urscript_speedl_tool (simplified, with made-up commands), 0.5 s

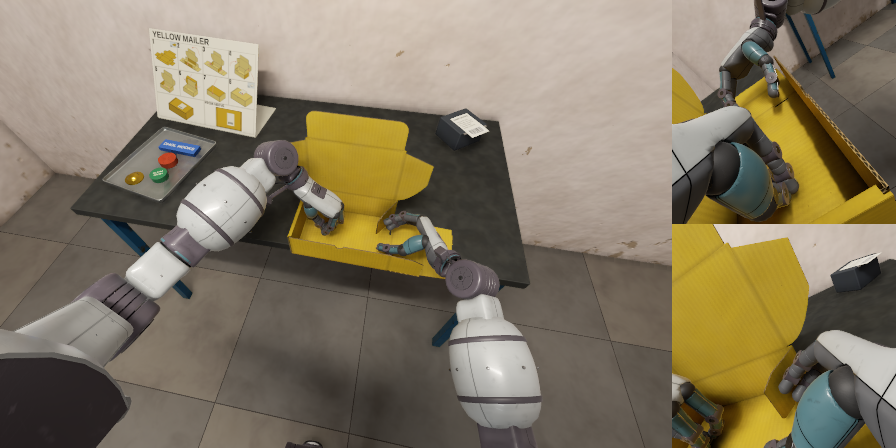R 138 687 459, -81 50 31, 35 0 94, 59, tips 21 18 153, 30 97 154, 6 98 154. L -32 717 502, 0 100 1, -98 0 21, 0, tips 18 -55 151, 31 -59 153, 5 -63 153. Base. Head 11 54. Camera 1519, 0 81 58, 100 0 0

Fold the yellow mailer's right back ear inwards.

right: speedl(in_tool([0.048, 0.054, 0.095, -0.41, 0.00, 0.24]), a=5)
right: rq_move(127)
right: set_thumb([0.000, 0.000, 0.000])
right: set_index([0.002, 0.000, 0.002])
right: set_middle([0.000, 0.000, 0.000])
left: speedl(in_tool([0.000, 0.000, 0.000, 0.00, 0.00, 0.00]), a=5)
left: rq_move(255)
left: set_thumb([0.000, 0.000, 0.000])
left: set_index([0.000, 0.000, 0.000])
left: set_middle([0.000, 0.000, 0.000])
set_base([0.000, 0.000, 0.000])
set_head([0.00, 0.00])
